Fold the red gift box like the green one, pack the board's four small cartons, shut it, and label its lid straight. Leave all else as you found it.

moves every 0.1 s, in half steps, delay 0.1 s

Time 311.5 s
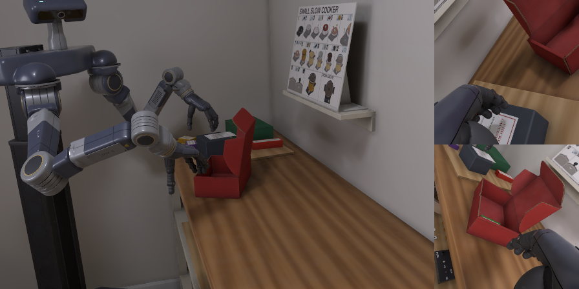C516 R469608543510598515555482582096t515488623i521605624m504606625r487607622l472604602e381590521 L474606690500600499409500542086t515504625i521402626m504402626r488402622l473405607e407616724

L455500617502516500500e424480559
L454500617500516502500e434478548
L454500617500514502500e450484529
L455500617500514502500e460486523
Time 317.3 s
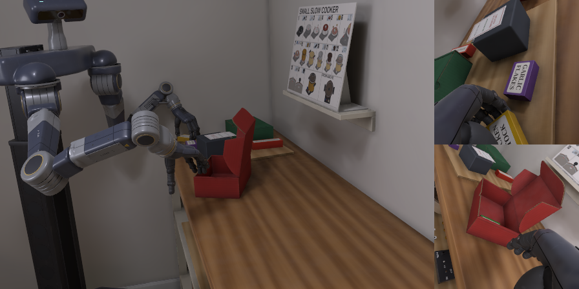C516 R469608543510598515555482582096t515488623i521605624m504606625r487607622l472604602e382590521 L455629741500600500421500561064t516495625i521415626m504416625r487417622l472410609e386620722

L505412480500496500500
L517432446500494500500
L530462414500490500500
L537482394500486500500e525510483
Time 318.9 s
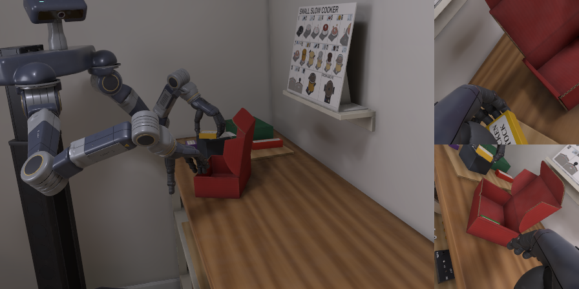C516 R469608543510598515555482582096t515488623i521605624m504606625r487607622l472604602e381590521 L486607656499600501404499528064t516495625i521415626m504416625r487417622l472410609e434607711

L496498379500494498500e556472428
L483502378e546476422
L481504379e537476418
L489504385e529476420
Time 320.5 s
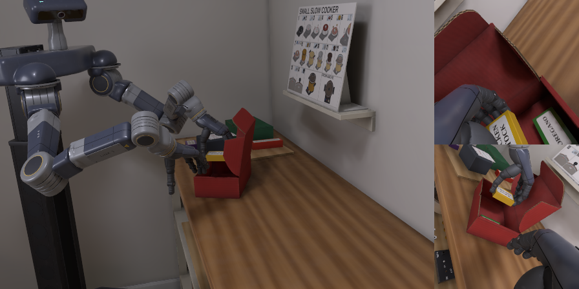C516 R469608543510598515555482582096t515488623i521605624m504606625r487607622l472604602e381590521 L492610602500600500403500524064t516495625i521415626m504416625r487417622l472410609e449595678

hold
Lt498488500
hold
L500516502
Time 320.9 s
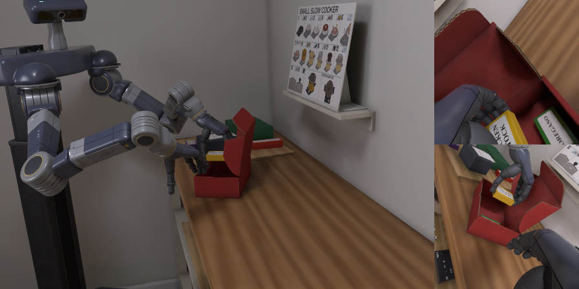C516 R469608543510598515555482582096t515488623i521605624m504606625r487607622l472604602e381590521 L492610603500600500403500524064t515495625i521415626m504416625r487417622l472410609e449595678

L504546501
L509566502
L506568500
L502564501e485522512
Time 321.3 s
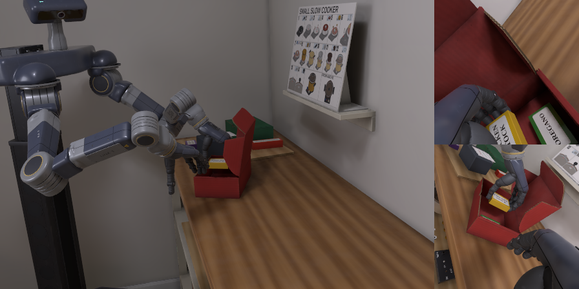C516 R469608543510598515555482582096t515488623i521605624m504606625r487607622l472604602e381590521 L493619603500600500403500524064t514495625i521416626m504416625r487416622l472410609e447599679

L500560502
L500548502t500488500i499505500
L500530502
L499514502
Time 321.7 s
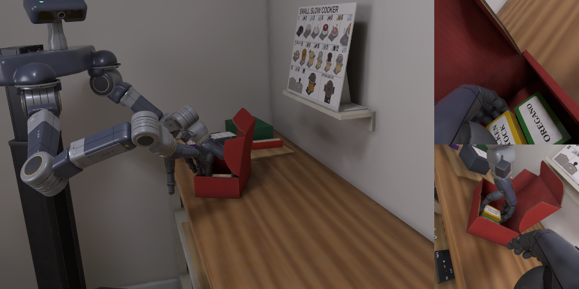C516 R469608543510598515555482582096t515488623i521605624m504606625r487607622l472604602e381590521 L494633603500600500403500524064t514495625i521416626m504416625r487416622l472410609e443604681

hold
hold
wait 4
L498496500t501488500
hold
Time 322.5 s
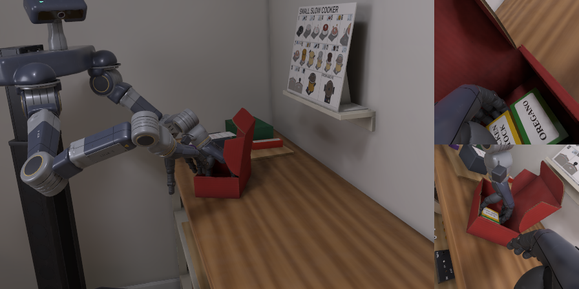C516 R469608543510598515555482582096t515488623i521605624m504606625r487607622l472604602e381590521 L494634603500600500403500524064t515495625i521416626m504416625r487416622l472410609e443604681

L499498502
hold
Lt500491500i500504500m500503500r500502500
Lt500497500i500501500m500501500r500501500
Lt500501500i500499500m500499500r500499500l500499500
Lt500502500i500498500m500498500r500497500l500498499
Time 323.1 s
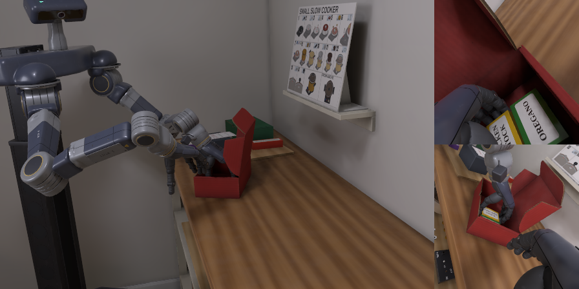C516 R469608543510598515555482582096t515488623i521605624m504606625r487607622l472604602e381590521 L494634602500600500403500524065t516496625i521415626m504416625r487417622l472410609e443604681

Lt500503500i500497500m500496500r500496500l500496499
Lt500504500i500496500m500496500r500495500l500495498
Lt500508500i500490500m500489500r500488500l499493497
Lt500504500
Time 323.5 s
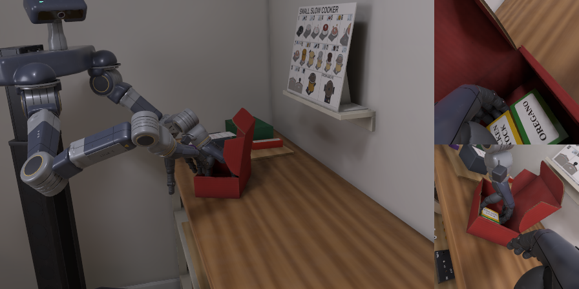C516 R469608543510598515555482582096t515488623i521605624m504606625r487607622l472604602e381590521 L494634602500600500403500524073t516500624i521412626m504412625r487412622l473407608e443604681

Ll500497499
hold
Li500499500
L499496502
L499490502
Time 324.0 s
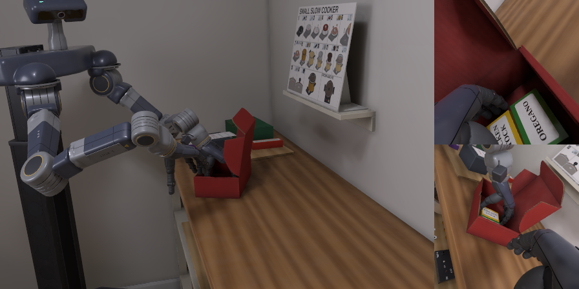C516 R469608543510598515555482582096t515488623i521605624m504606625r487607622l472604602e381590521 L494634602500600500403500524085t516504625i521403626m504403625r487402622l472402606e443604681

L499472502
L499452502
L497424503
L490404509e529460493
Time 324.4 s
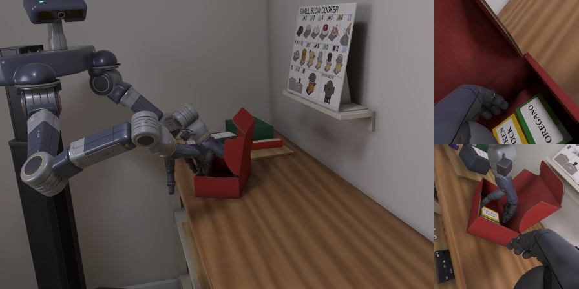C516 R469608543510598515555482582096t515488623i521605624m504606625r487607622l472604602e381590521 L494628603500600500403500524086t516504625i521402626m504403625r487402622l472402606e444602680

L469412531e521472511
L450434556
L455458582
L472474600
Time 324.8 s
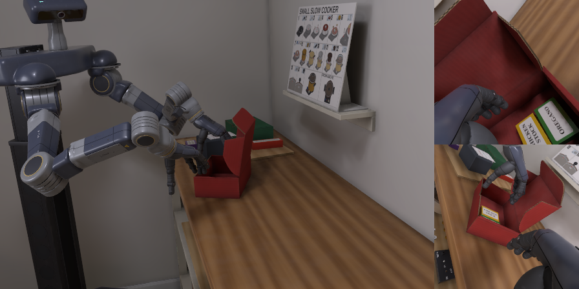C516 R469608543510598515555482582096t515488623i521605624m504606625r487607622l472604602e381590521 L488610608501600500403501524086t516504625i521402626m504403625r487402622l472402606e448598683

L495486611
L512492619e471520580
L514496620500504502500e466518583
L510496619500508502500
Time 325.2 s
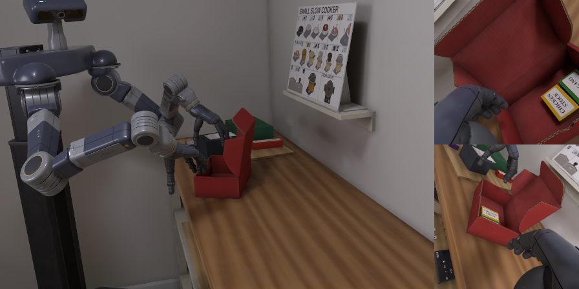C516 R469608543510598515555482582096t515488623i521605624m504606625r487607622l472604602e381590521 L486606632501600500403501524086t516504625i521402626m504403625r487402622l472402606e443603698

L495496619500518500500
L480498617500530500500
L467500614500542500500
L456500610502550501500
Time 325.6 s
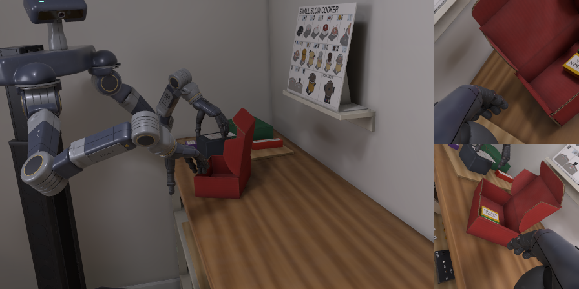C516 R469608543510598515555482582096t515488623i521605624m504606625r487607622l472604602e381590521 L485606657500600500407500537086t516504625i521402626m504403625r487402622l472402606e430609714

L452500611502552500500e430512551
L452500611500552500500e437502551
L452500611500554502500e440480565
L453500613502554501500e439456584
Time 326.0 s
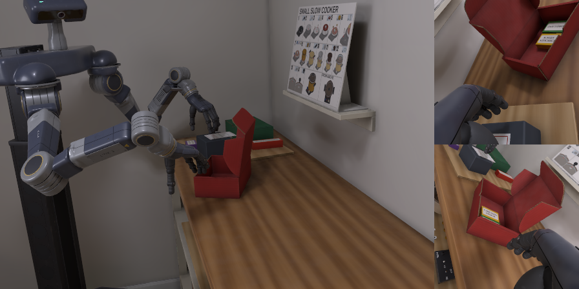C516 R469608543510598515555482582096t515488623i521605624m504606625r487607622l472604602e382590521 L476606681501600500428501569086t516504625i521402626m504403625r487402622l472402606e414612725

L453500613500554502500e434440591
L453500613500554502500e437430584
L453500613500554502500e449434567
L456500604500550500500e458434554
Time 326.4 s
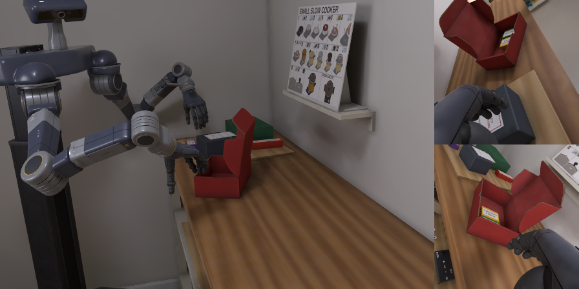C516 R469608543510598515555482582096t515488623i521605624m504606625r487607622l472604602e381590521 L466606706500600500462500592086t516504625i521402626m504403625r487402622l472402606e399601743

L473498563500530500500e475452533
L489498521e493480512
L495500503498502499500
L495500503498502499500
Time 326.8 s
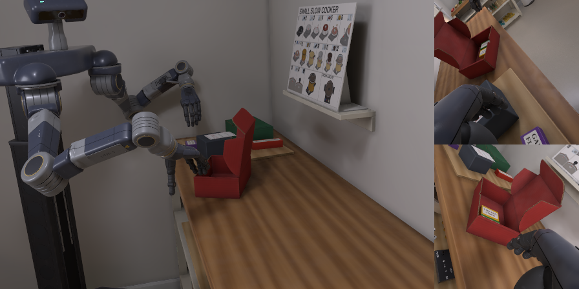C516 R469608543510598515555482582096t515488623i521605624m504606625r487607622l472604602e382590521 L461606717500600500481500598086t516504624i521403626m504403625r487402622l472402606e394594749

hold
hold
L500500500
L498516500
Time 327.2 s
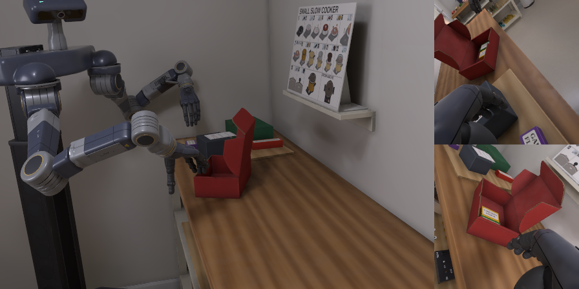C516 R469608543510598515555482582096t515488623i521605624m504606625r487607622l472604602e382590521 L460606718501600499482502598086t516504624i521403626m504403625r487402622l472402606e394594749

L497546503502502501500
L495568503502504501500
L497574503502504501500e483528482
L496570501e483524484
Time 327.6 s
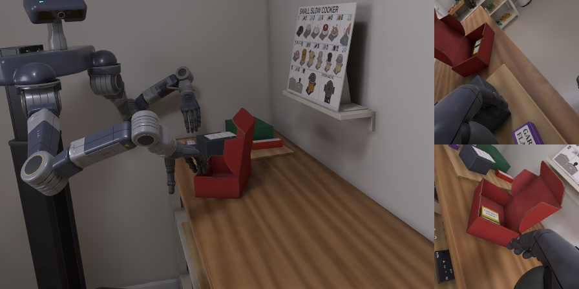C516 R469608543510598515555482582096t515488623i521605624m504606625r487607622l472604602e382590521 L460615718500600500483500599086t516504624i521403626m504403625r487402622l472402606e392598747

L496564501e485524483
L498552500
L498536500
L498520500
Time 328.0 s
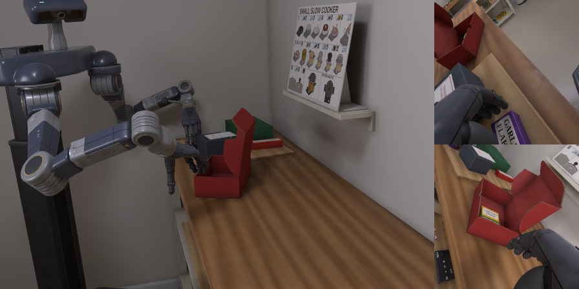C516 R469608543510598515555482582096t515488623i521605624m504606625r487607622l472604602e382590521 L460630718499600500484500599086t516504624i521403626m504403625r487402622l472402606e388604742

hold
L498500499500502500500
hold
hold
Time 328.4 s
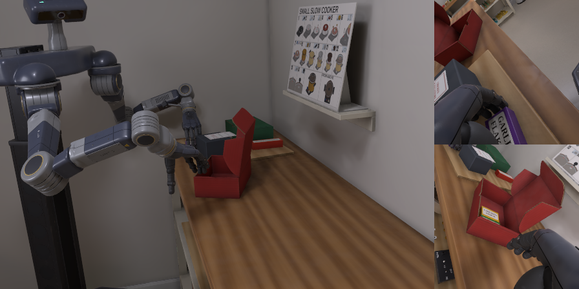C516 R469608543510598515555482582096t515488623i521605624m504606625r487607622l472604602e382590521 L460632718500600500485500599086t516504624i521403626m504403625r487402622l472402606e388605742

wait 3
L500498498
hold
hold
L498500500
Lt499497500i500502500m500503500r500502500l500502501
Lt499495500i500504500m500505500r500504500l500503502
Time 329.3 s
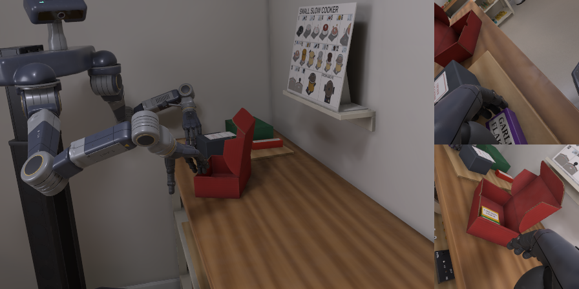C516 R469608543510598515555482582096t515488623i521605624m504606625r487607622l472604602e382590521 L460632718500600500485500599086t516503624i521403626m504403625r487402622l472402606e388605742

Lm500505500
Lt500496500i500503500m500505500r500504500l500503501
Lt500496500i500503500m500505500r500504500l500504502
Lt500496500i500503500m500505500r500504500l500511502
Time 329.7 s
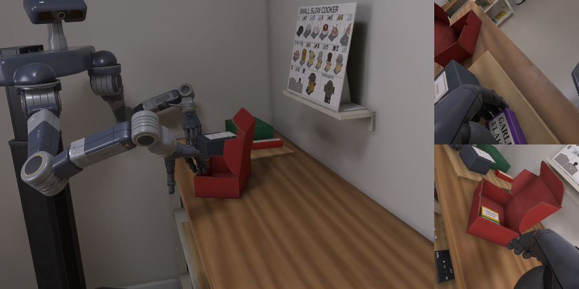C516 R469608543510598515555482582096t515488623i521605624m504606625r487607622l472604602e382590521 L460632718500600500485500599074t515498625i521407626m504409625r487407622l473406607e388605742

Lt500496500i500503500m500505500r500504500
Lt500496500i500503500m500505500r500504500
Lt500501500i500503500m500499500r500504500l500504500
Li500503500m500499500r500504500l500505500
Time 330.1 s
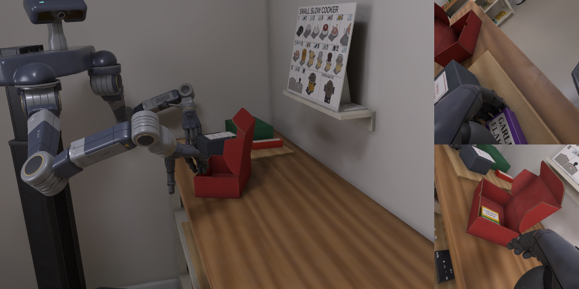C516 R469608543510598515555482582096t515488623i521605624m504606625r487607622l472604602e382590521 L460632718500600500485500599068t515495624i521412626m504413625r487413622l473417609e388605742

Li500503500r500504500l500505500
Li500503500r500500499l500505500
Li500503500l500505500
Li500499500r501500500l500501500
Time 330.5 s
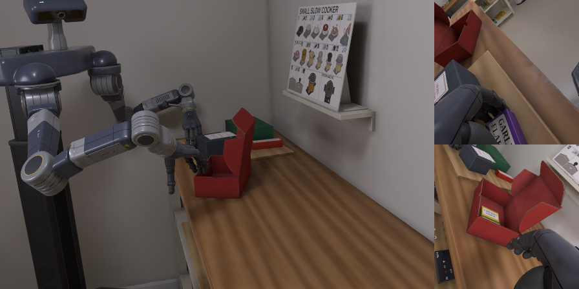C516 R469608543510598515555482582096t515488623i521605624m504606625r487607622l472604602e382590521 L460632718500600500485500599069t515497624i521414626m504412625r487414621l473423609e388605742

Lt500495500i500501500m500501500r500501500l500491500
Lt500490501i500503500m500503500
Lt500488500i500505500r500502500
Li500506500
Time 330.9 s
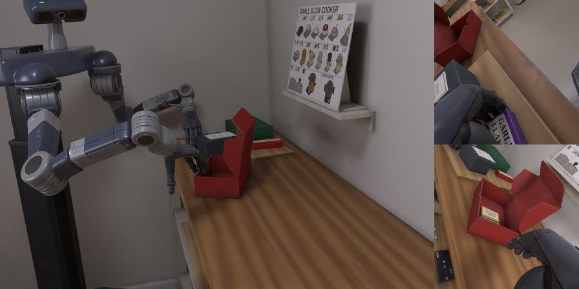C516 R469608543510598515555482582096t515488623i521605624m504606625r487607622l472604602e382590521 L460632718500600500485500599066t515495625i521414626m504413625r487414621l473416609e388605742

Lt500489500i500507500m500503500l500501500
Lr500503500
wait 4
L498498500
L498494500
L496486499500498500500
L488472493500494500500
L478458485500488500500
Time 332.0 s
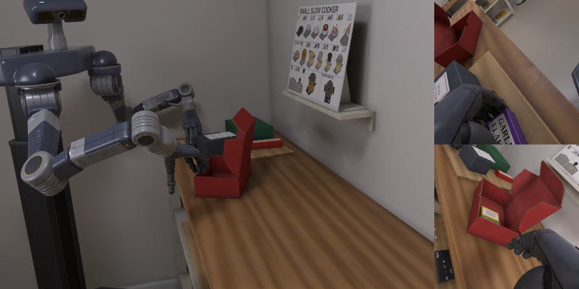C516 R469608543510598515555482582096t515488623i521605624m504606625r487607622l472604602e382590521 L460631718499600500484500599065t515494625i521414626m504414626r487415621l473417609e388605742

L464444472500478500500
L453434460500470500500e465506492
L464432441500466500500e478504495
L485438423500462500500e503504495
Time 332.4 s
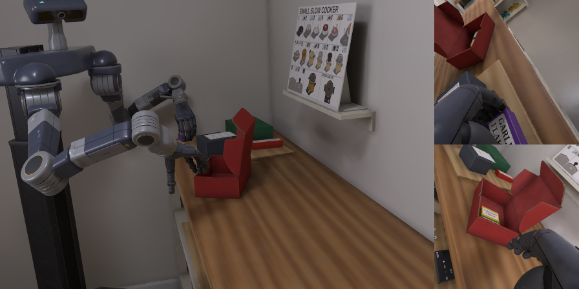C516 R469608543510598515555482582096t515488623i521605624m504606625r487607622l472604602e382590521 L452617711500600501466499594065t515494625i521414626m504414626r487415621l473417609e382606741

L506448410498460500500e529500501
L523458403498458500500e551492507
L543472402500456500500e577486511
L562486404500456500500
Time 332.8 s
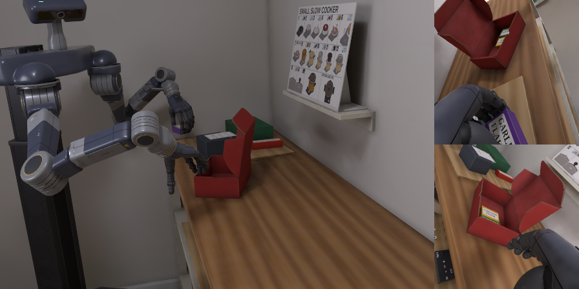C516 R469608543510598515555482582096t515488623i521605624m504606625r487607622l472604602e382590521 L454608693500600501443499582065t515494625i521414626m504414626r487415621l473417609e388605741

L575496406498454499500
L580500407498454499500
L581500407500454498500
L581500405500454498500
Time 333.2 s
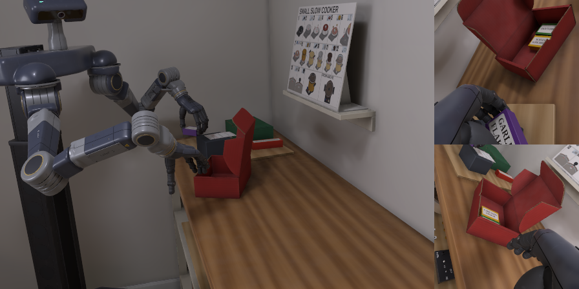C516 R469608543510598515555482582096t515488623i521605624m504606625r487607622l472604602e382590521 L469606672499600500419499558065t515494625i521414626m504414626r487415621l473417609e413600739

L572502403500458498500e616466429
L562502402500462498500e605464417
L537504396500474500500e586472410
L514506387500486500500e569478406
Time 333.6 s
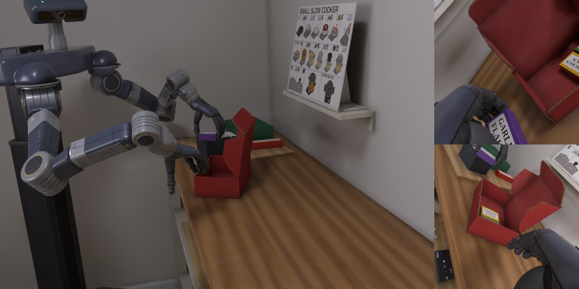C516 R469608543510598515555482582096t515488623i521605624m504606625r487607622l472604602e382590521 L485606651500600500405500531065t515494625i521414626m504414626r487415621l473417609e438593724

L504508387501492498500e554480406
L506508393e543482409
L526512407t499489500r501502500e531482420
L547514424e522482434
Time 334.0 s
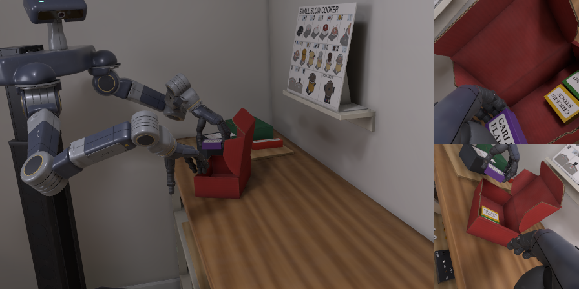C516 R469608543510598515555482582096t515488623i521605624m504606625r487607622l472604602e381590521 L489608623500600501403500524065t515494625i521414626m504414626r487415621l473417609e453587699

L537510458
hold
hold
hold
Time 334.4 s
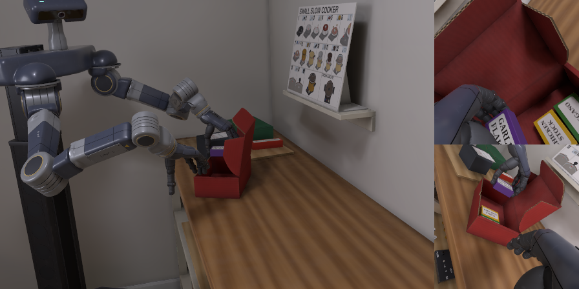C516 R469608542510598515555482582096t515488623i521605624m504606625r487607622l472604602e381590521 L495610615500600501403500524065t515494625i521414626m504414626r488414622l473417609e454585694

hold
hold
hold
L499500504
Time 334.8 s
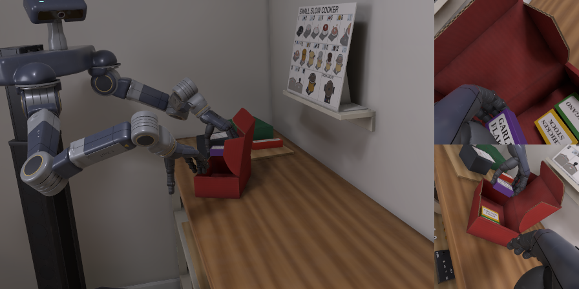C516 R469608543510598515555482582096t515488623i521605624m504606625r487607622l472604602e381590521 L495610615500600501403500524065t515494625i521414626m504414626r488414622l473417609e454586694

hold
hold
hold
L505530503
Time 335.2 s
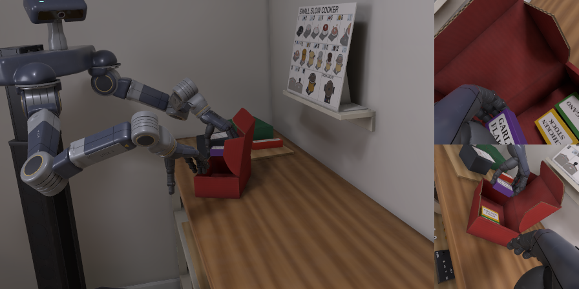C516 R469608543510598515555482582096t515488623i521605624m504606625r487607622l472604602e381590521 L495610616500600501403500524065t515494625i521414626m504414626r488414622l473417609e454586695

L509562504
L507572504
L505568503e483528506
L502562501e487522505
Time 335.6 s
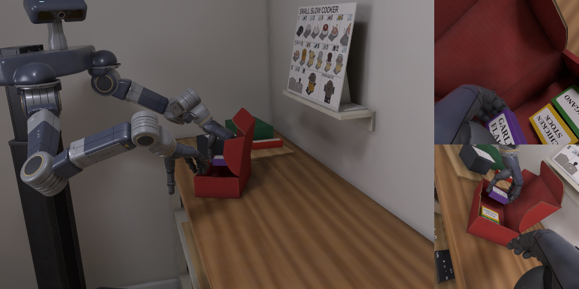C516 R469608543510598515555482582096t515488623i521605624m504606625r487607622l472604602e381590521 L496621616500600501403500524065t515494625i521414626m504414626r488414622l473417609e451591696

L500554502
L500538502
L499522502
L499510502
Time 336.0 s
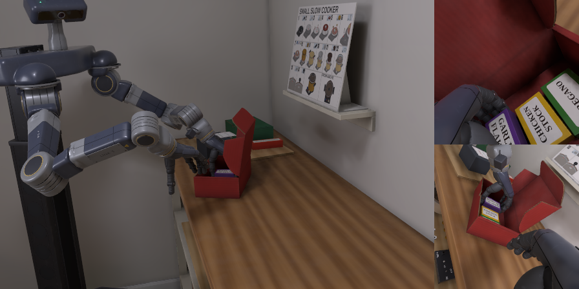C516 R469608543510598515555482582096t515488623i521605624m504606625r487607622l472604602e381590521 L497633616500600501403500524065t515494625i521414626m504414626r488414622l473417609e448596697

L499502502
hold
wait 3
L498496500t501489500r500502500
hold
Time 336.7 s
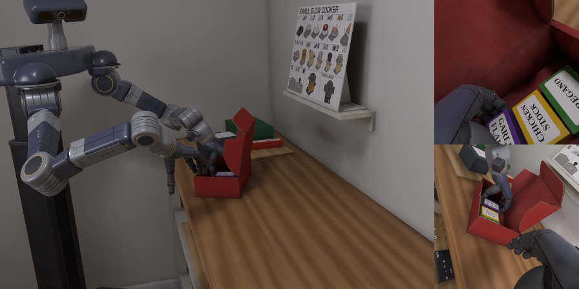C516 R469608543510598515555482582096t515488623i521605624m504606625r487607622l472604602e381590521 L497634616500600501403500524065t515494625i521414626m504414626r488414622l473417609e448596697

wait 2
Lt500495500i500503500m500502500r500501500
Lt499500500i500501500m500501500r501500500
Lt500501500i500498500m500498500r500498500l500498500
Lt500502500i500497500m500497500r500497500
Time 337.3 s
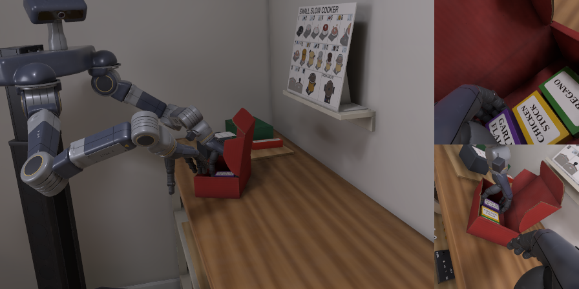C516 R469608543510598515555482582096t515488623i521605624m504606625r487607622l472604602e381590521 L497634615500600501403500524067t515496625i521414626m504414626r488414622l473417609e448596696

Lt500503500i500496500m500495500r500496500
Lt500505500i500494500m500493500r500492500l500491498
Ll500490497
Li500496500l500492498
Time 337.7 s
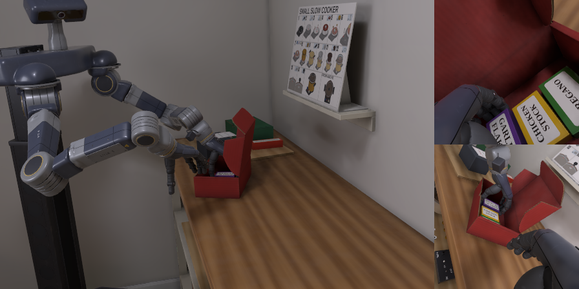C516 R469608543510598515555482582096t515488623i521605624m504606625r487607622l472604602e381590521 L497634615500600501403500524078t515500625i521408626m504407626r488407622l473410608e448596696

L499496502l500496499
L499492502r499499500
L499476502
L499454502
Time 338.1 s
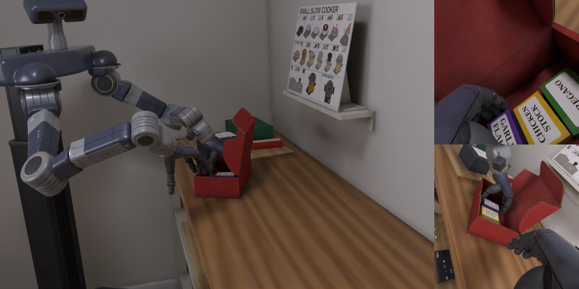C516 R469608543510598515555482582096t515488623i521605624m504606625r487607622l472604602e381590521 L497632616500600500403500524081t515502625i521405626m504405626r487404622l473405607e449596696

L495430503e520468499
L490408509e525458500
L474408527e516466514
L448428557e500484539
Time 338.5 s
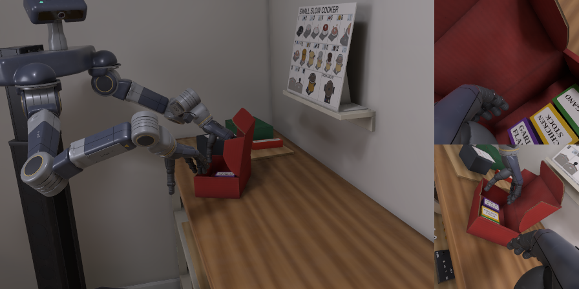C516 R469608543510598515555482582096t515488623i521605624m504606625r487607622l472604602e381590521 L496616617501600500403501524081t515502625i521405626m504405626r487404622l473405607e452590696

L448452586
L471472606
L499486616500504502500
L518492619502510501500e449510591
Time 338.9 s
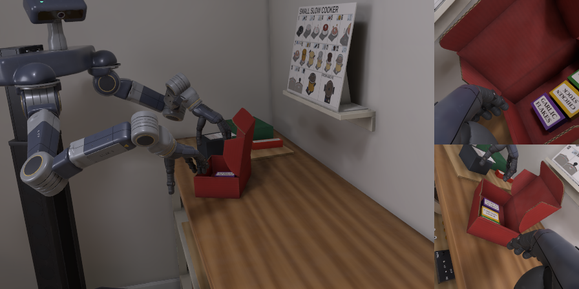C516 R468608543510598515555482582096t515488623i521605624m504606625r487607622l472604602e381590521 L488607636501600500403501524081t515502625i521405626m504405626r487404622l473405607e449590709

L539494612506522500500e451498585
L557496603510538499500e460488570
L572498597512552499500
L581496593512558497500
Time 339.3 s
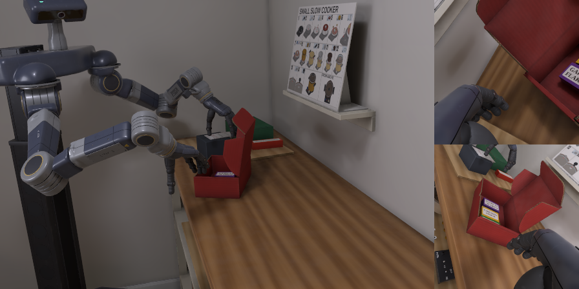C516 R469608543510598515555482582096t515488623i521605624m504606625r487607622l472604602e381590521 L498606660501600505411499545081t515502625i521405626m504405626r487404622l473405607e438590727

L583496592514560497500
L583498590516562496500
L580498587513562495500
L575498582513558495500
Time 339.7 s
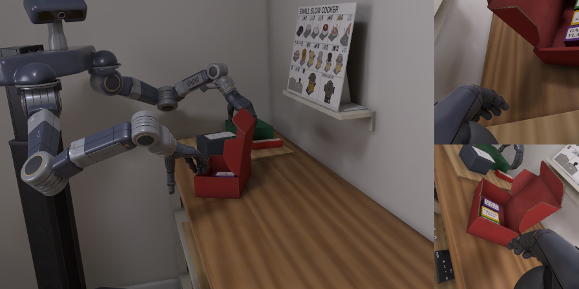C516 R469608543510598515555482582096t515488623i521605624m504606625r487607622l472604602e381590521 L517606680507599513439494579081t515502625i521405626m504405626r487404622l473405607e438583733

L569498575514552497500
L557498562512544497500
L546498552508536498500
L541498549508532498500
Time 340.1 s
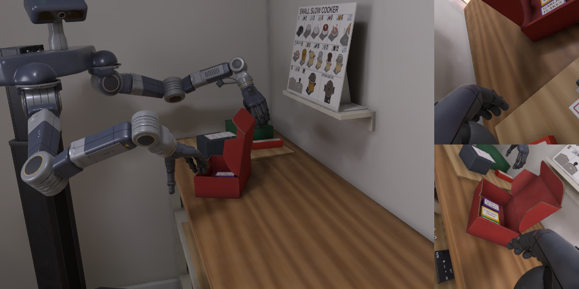C516 R469608543510598515555482582096t515488623i521605624m504606625r487607622l472604602e381590521 L532605695515597517471488595081t515502625i521405626m504405626r487404622l473405607e446573727

L531498540507526496500
L514500521503514497500
L502500508502504500500
hold
